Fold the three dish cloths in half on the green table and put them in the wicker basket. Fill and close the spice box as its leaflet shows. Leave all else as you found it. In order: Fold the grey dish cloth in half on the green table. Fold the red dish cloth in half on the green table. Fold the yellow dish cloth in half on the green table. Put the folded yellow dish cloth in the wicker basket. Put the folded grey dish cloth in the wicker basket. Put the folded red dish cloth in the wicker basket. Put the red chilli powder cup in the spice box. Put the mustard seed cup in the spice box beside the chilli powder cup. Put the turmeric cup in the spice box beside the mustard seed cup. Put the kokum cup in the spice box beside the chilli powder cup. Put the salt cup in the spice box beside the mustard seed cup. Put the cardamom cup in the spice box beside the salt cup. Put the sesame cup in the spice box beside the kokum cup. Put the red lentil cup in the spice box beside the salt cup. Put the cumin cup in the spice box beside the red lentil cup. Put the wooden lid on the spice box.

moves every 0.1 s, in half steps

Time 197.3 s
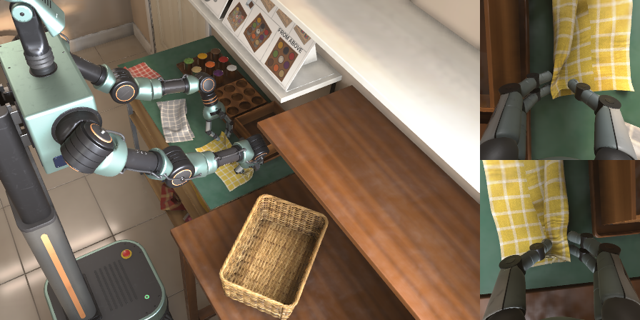C548 R522855561491592538586487550024t500479646i512520647m488520647e464777495 L497855603529592473415512449024t500521645i512480646m488480647e410778585

R492492495t500497500i500504500m500504500 L494494495t500504500i500496500m500496500
R492492495t500493500i500507500m500507500 L492490495t500507500i500493500m500493500
R492488495 L492486495
R492482495 L492482495
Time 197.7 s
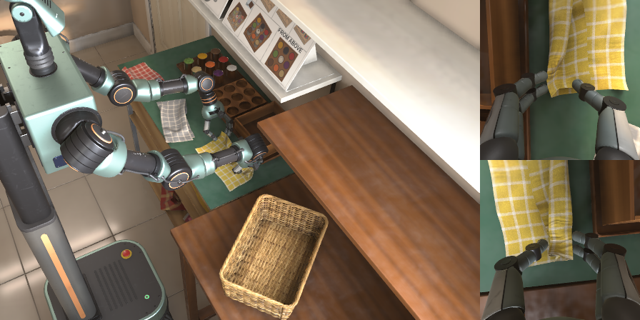C548 R521853560491592538586487550038t500472646i512527647m488527647e462779494 L496853602529592473415512449038t500528645i512473646m488473647e409780584

R492476497 L492478495
R492472497 L492472497
R492472497 L492472497
R490470495 L490470495
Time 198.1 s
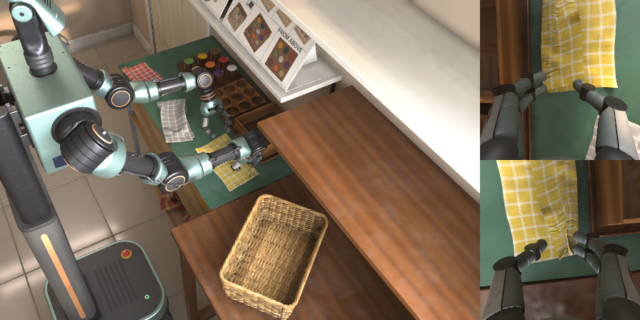C548 R519847560491592538586487550040t500471646i512528647m488528647e459781493 L494848601529592473415512449040t500529645i512472646m488472647e406782582

R487470491 L489468493
R483472488500500502500 L483472488500500502500
R477476487498500504500 L477478485500500504500
R471480485498498504500 L472482483498500504500
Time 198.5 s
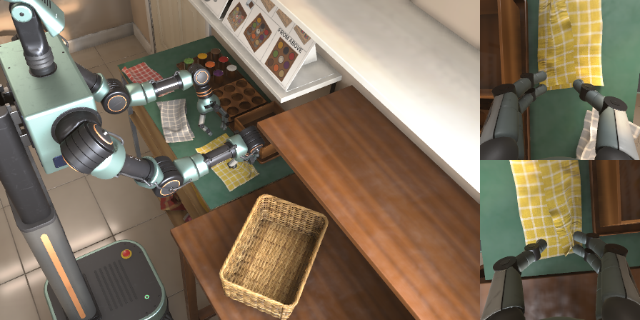C548 R516843558490592538586489550040t500471646i512528647m488528647e455784492 L491843599528592473415511449040t500529645i512472646m488472647e403785579

R470484481 L470484483
R472490481500500502500 L470490483498500502500
R473494485498500504500 L473494485
R483498490 L485496490500500502500
